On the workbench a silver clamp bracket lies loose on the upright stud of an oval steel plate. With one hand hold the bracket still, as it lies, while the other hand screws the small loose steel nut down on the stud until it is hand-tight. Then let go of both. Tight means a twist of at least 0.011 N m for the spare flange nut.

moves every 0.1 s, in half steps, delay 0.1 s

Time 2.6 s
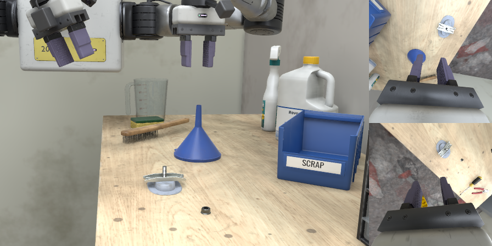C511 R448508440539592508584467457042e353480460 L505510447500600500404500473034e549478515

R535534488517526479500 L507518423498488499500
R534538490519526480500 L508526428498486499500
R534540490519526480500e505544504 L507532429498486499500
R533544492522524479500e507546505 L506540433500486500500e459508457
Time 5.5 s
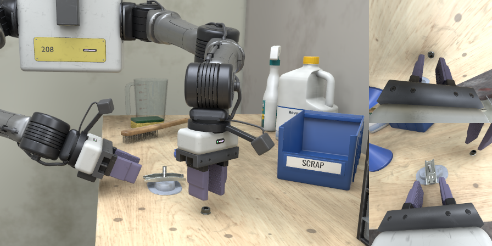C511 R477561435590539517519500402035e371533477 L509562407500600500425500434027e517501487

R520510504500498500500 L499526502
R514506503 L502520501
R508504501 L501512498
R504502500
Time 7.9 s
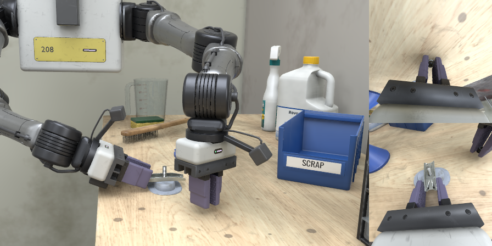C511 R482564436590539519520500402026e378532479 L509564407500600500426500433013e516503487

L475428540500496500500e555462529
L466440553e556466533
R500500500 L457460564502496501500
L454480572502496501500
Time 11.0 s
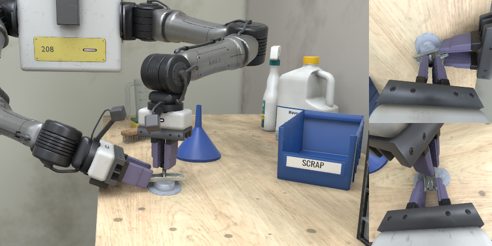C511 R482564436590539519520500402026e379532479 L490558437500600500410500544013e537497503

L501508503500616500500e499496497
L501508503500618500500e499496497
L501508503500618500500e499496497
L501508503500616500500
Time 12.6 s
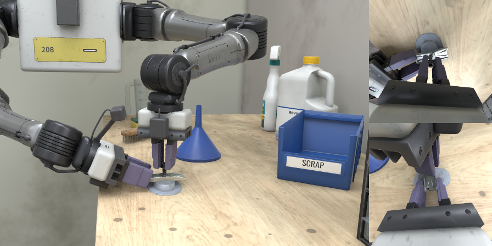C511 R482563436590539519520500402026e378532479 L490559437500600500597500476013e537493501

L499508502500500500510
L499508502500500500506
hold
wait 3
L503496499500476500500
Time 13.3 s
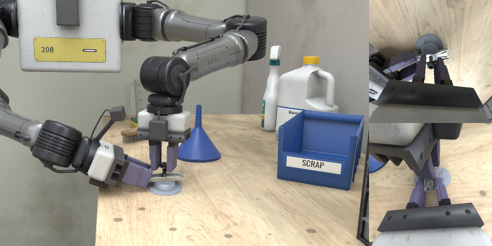C511 R482564436590539519520500402026e378532479 L490560437500600500597500476019e537494501

L502494501500432500500e502494501
L501494503500398500500
L500496500500384500500
L500500500500382500500
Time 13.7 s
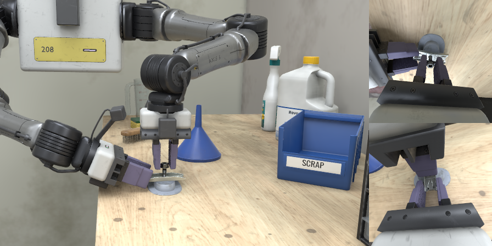C511 R482563436590539519520500402026e378532479 L490559438500600500596500527019e537493502

L500500500500384500500e497502497
L500500500500384500500
L501500498500384500500
L500500500500384500500
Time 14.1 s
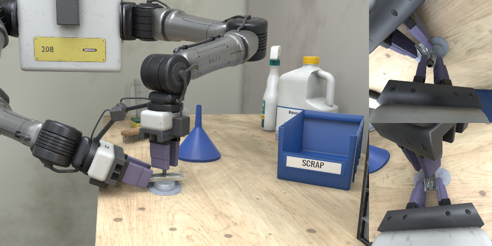C511 R482563436590539519520500402026e379532479 L490559438500600500544500590019e537494502

L500500500500384500500e500502500
L500500500500384500500
L500500500500384500500
L500500500500384500500
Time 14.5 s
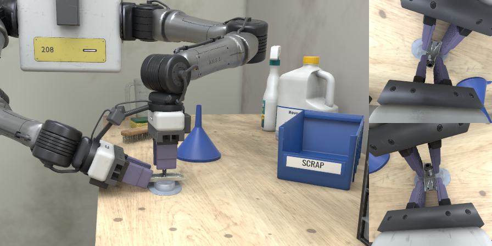C511 R482564436590539519520500402026e378532479 L490558437500600500463500593019e537495502

L500500500500384500500e500502500
L500500500500384500500
L500500500500384500500
L500500500500384500500
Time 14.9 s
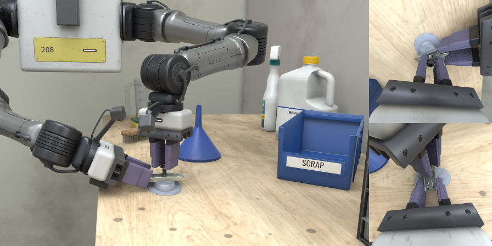C511 R482564436590539519520500402026e378532479 L490559438500600500406500535019e537497502

L500500500500384500500e498504499
L500500500500382500500
L500500500500382500500
L500502500500408500500
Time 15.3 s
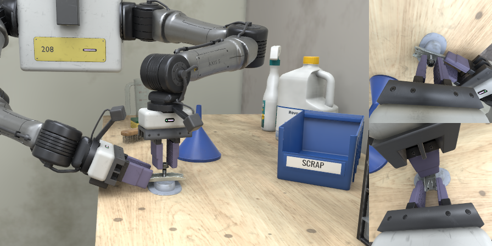C511 R482563436590539519520500402026e379532479 L490558438500600500412500453019e537498503

L500500500500454500500
L500500500
hold
hold
L500500500500500500495
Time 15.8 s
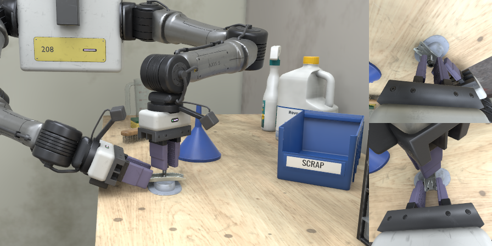C511 R482564436590539519520500402026e379532479 L490559438500600500430500428019e537500503

hold
hold
hold
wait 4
L500500500500500500496
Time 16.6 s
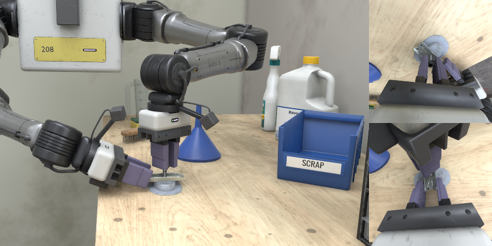C511 R482564436590539519520500402026e379532479 L490559438500600500430500428014e537500503

hold
L500500500500500500496
hold
L500502500500510500505
L499506502500524500500e502494501
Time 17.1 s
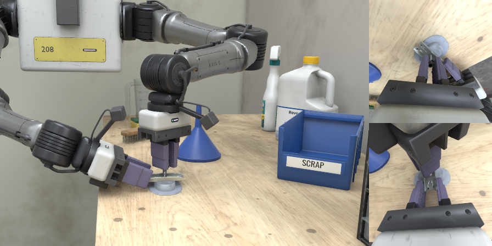C511 R482564436590539519520500402026e379532479 L490559438500600500430500429013e537500503

L499508502500554500500
L499508502500590500500
L499508502500616500500
L499508502500626500500e501490498
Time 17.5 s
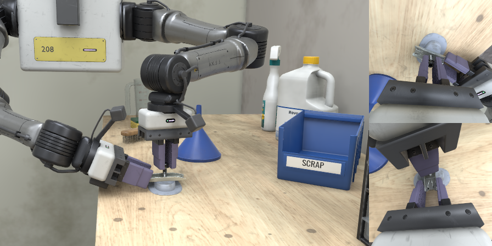C511 R482563436590539519520500402026e379532479 L490559438500600500405500469013e537498503

L499508502500626500500
L499508502500624500500
L498508504500626500500
L498508504500628500500e499494497
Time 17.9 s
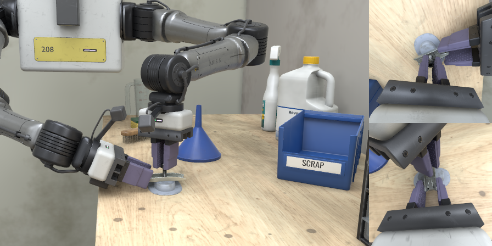C511 R482564436590539519520500402026e379532479 L490559437500600500416500554013e537497503

L498508504502626501500e499492497
L498508504502626501500e499492497
L498508504500626500500e499496497
L498508504500626500500e499496497
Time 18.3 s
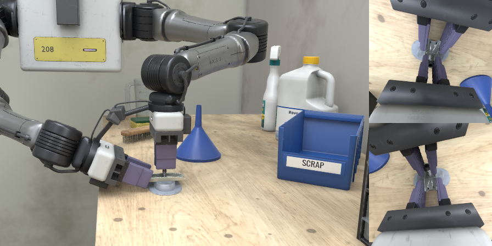C511 R482563436590539519520500402026e379532479 L490559437500600500491500600013e537495502

L498508504500626500500e500498500
L498508504500626500500e500498500
L498508504501626498500e500496500
L498508504501626498500e496496494
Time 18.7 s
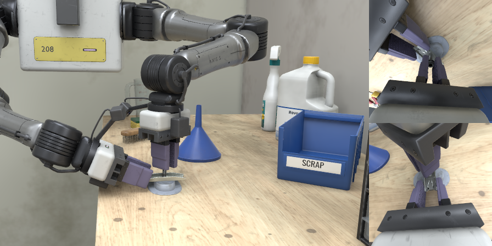C511 R482563436590539519520500402026e379532479 L490559437500600500572500569013e537494502

L498508504502626501500e500496500
L499508502502626501500e500496500
L501508503500600500500
L501508503500550500500
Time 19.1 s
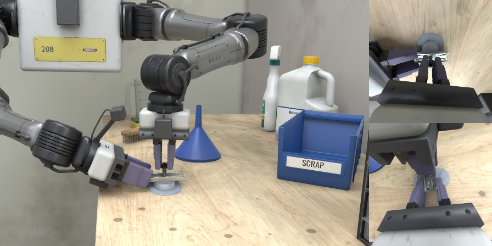C511 R482563436590539519520500402026e379532479 L490559437500600500599500488013e537492501

hold
L501508503501502498500
hold
hold
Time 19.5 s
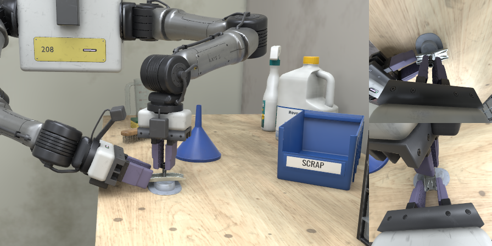C511 R482563436590539519520500402026e379532479 L490559437500600500597500475013e537492501

L501508503500500500510
L501508503500500500506
hold
hold
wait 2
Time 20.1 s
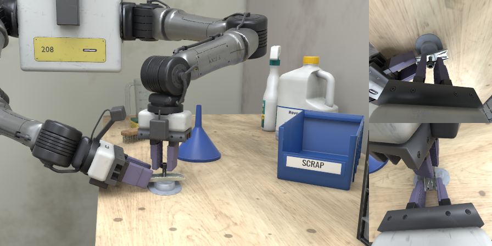C511 R482564436590539519520500402026e379532479 L490560438500600500597500475021e537493501

L501496498500474500500
L501492498500430500500
L501494498500398500500
L500498500500386500500e500502500
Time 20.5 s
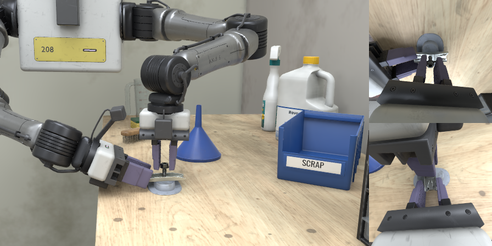C511 R482563436590539519520500402026e378532479 L490559438500600500600500507019e537493501

L500500500500384500500
L498500499500384500500
L500500500500384500500e501504503
L500500500500382500500
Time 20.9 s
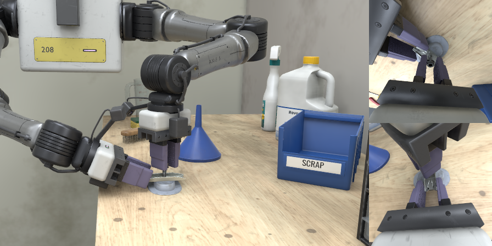C511 R482563436590539519520500402026e378532479 L490559438500600500562500578019e537494502

L500500500500382500500
L500500500500384500500e500502500
L500500500500384500500
L500500500500384500500
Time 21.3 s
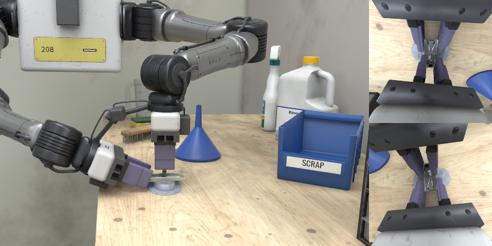C511 R482564436590539519520500402026e379532479 L490559438500600500483500599019e537495502

L500500500500384500500
L500500500500384500500e501504503
L500500500500384500500
L500500500500382500500
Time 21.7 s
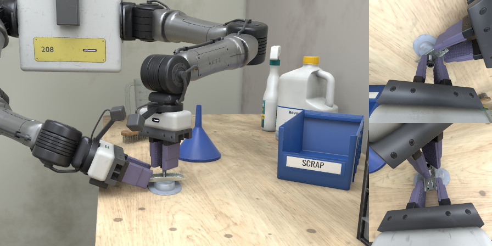C511 R482564436590539519520500402026e378532479 L490559438500600500416500554019e537496502

L500500500500382500500e498506499
L500502500500384500500
L500500500500384500500
L500500500500384500500e501506503
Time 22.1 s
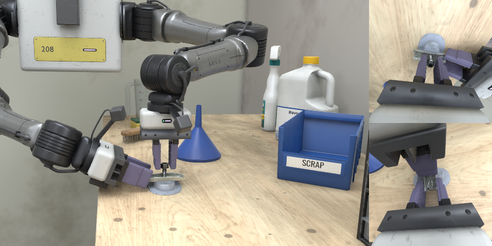C511 R482564436590539519520500402026e379532479 L490559438500600500404500473019e537498503

L500500500500410500500
L500500500500454500500
hold
hold
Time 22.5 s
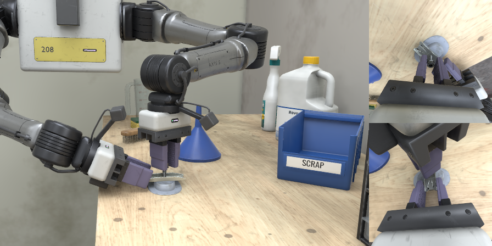C511 R482564436590539519520500402026e379532479 L490559438500600500430500428019e537499503

L500500500500500500495
hold
hold
hold
L500500500500500500496
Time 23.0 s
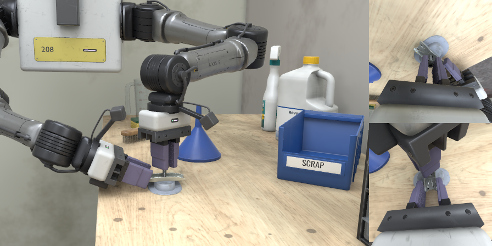C511 R482564436590539519520500402026e378532479 L490559438500600500430500428014e537499503

hold
L500500500500502500496
L500504500500516500500
L499508502500538500505
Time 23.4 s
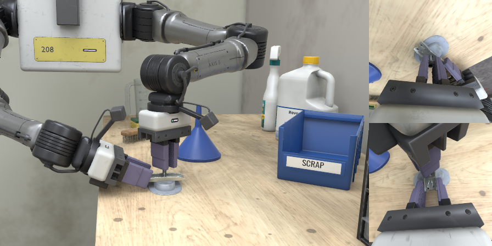C511 R482564436590539519520500402026e378532479 L490559438500600500429500430013e537499503

L499510502500574500500
L498510504500604500500e499496497
L500510504500622500500e501490498
L500510504500626500500e501492498
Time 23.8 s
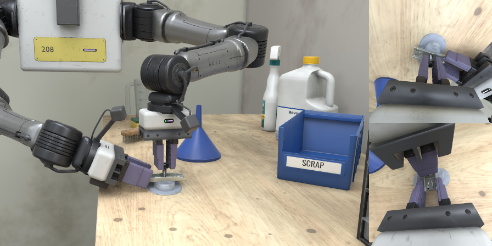C511 R482563436590539519520500402026e379532479 L490559438500600500402500479013e537498503

L500510504500626500500e499496497
L498510504500626500500e499496497
L498510504503626499500
L498510504501626498500
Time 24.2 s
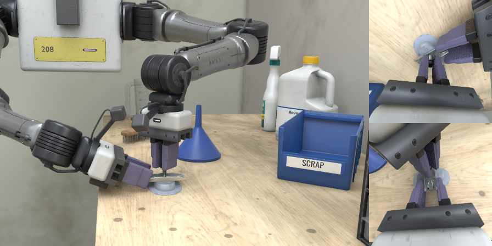C511 R482564436590539519520500402026e379532479 L490559438500600499423500564013e538496503

L500510504500626500500
L500510504502626501500e499492497
L501510503501626498500
L501510503501626498500
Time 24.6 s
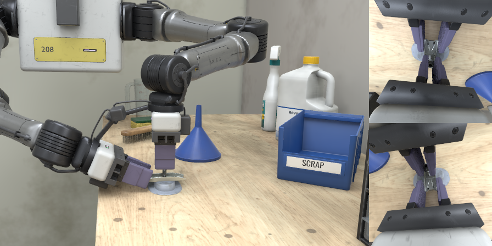C511 R482563436590539519520500402026e378532479 L490559438500600500502500600013e538495502

L500510504500626500500
L500510504500626500500e499496497
L500510504501626498500e496494494
L501510503501626498500e497496497
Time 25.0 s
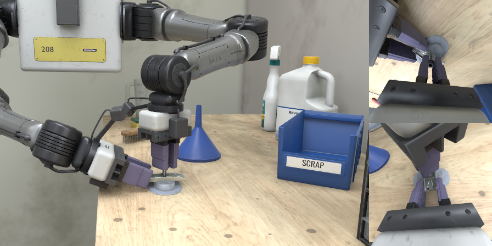C511 R482563436590539519520500402026e379532479 L490559438500600500579500561013e537494502

L501510503500626500500e500500500
L501510503500620500500e500500500
L500510504500576500500e500502500
L501510503500530500500e500500500
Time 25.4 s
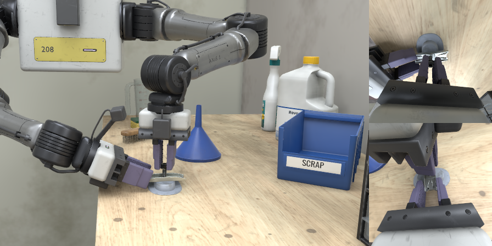C511 R482563436590539519520500402026e379532479 L490559438500600500598500481013e537493501

hold
hold
L498510504501500498510
L498510504501500498506
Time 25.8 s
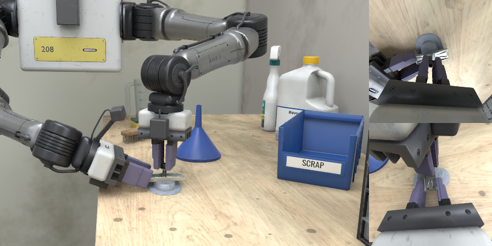C511 R482563436590539519520500402026e379532479 L490559438500600500597500475013e537492501

hold
hold
L501500498500492500500
L502492496500454500500
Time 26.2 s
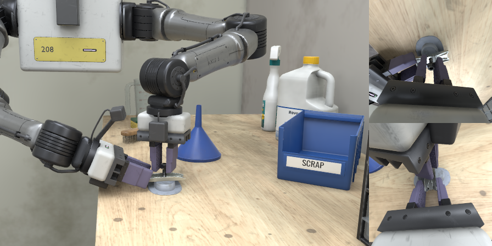C511 R482564436590539519520500402026e379532479 L490560438500600500597500476019e537493501

L502490496500412500500
L501494498500388500500
L500498500500384500500e500502500
L500500500500384500500
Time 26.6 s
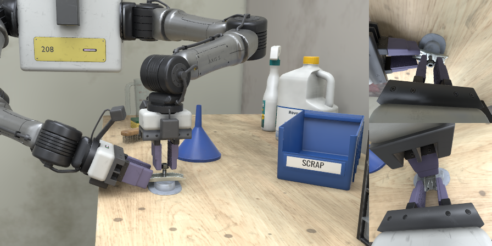C511 R482564436590539519520500402026e379532479 L490559438500600500593500537019e537493501

L500500500498384499500
L500502500500384500500e501504503
L500500500500384500500
L501498498500384500500
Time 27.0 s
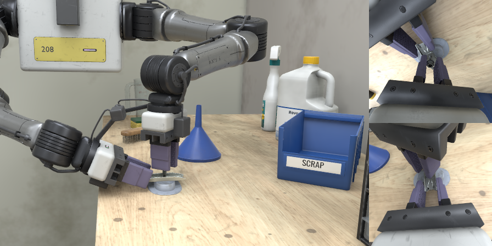C511 R482563436590539519520500402026e379532479 L490559438500600500535500594019e537494502

L500500500500384500500e500504500
L499502502500384500500
L500500500500384500500
L500500500500384500500
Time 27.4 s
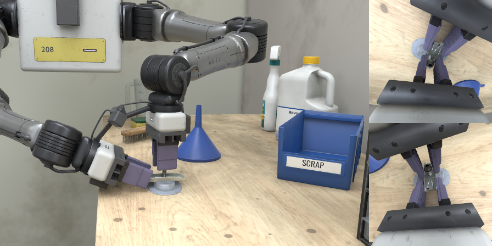C511 R482564436590539519520500402026e379532479 L490559438500600500454500589019e537495502

L500500500500382500500e501504503
L500500500500382500500
L500500500500382500500
L500500500500384500500e500502500
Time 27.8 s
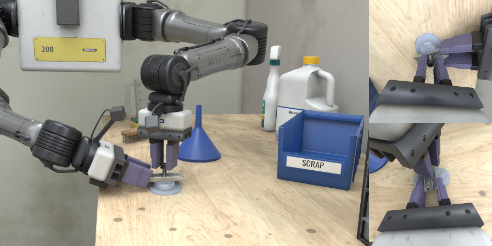C511 R482564436590539519520500402026e379532479 L490559438500600500403500524019e537496502

L500500500500384500500
L501500498500384500500
L500502500500392500500
L500500500500430500500
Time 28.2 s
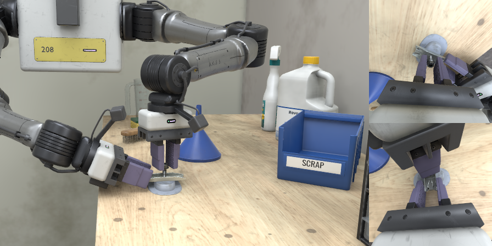C511 R482563436590539519520500402026e378532479 L490559438500600500417500445019e537498503

hold
L500500500
L500500500500500500500
hold
L500500500500500500495
hold
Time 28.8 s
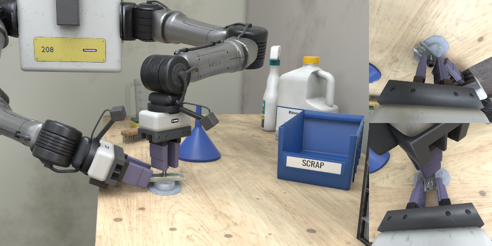C511 R482564436590539519520500402026e378532479 L490559438500600500430500428019e537499503

hold
L500500500500500500496
hold
L500500500500500500496
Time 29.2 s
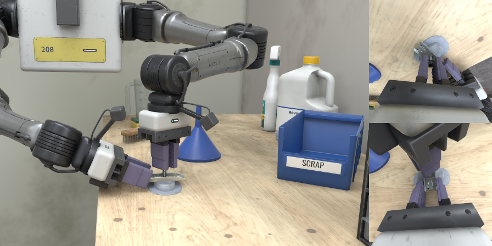C511 R482564436590539519520500402026e378532479 L490559438500600500430500428014e537499503

L500502500500504500500
L499506502500516500505
L498510504500536500500
L498512504500572500500e502492501
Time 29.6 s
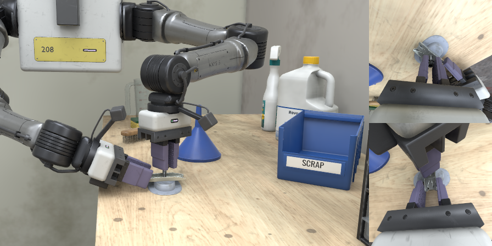C511 R482563436590539519520500402026e378532479 L490559438500600500425500434013e537499503

L498512504500606500500
L498512504500622500500
L498512504500626500500
L498512504500626500500e499494497
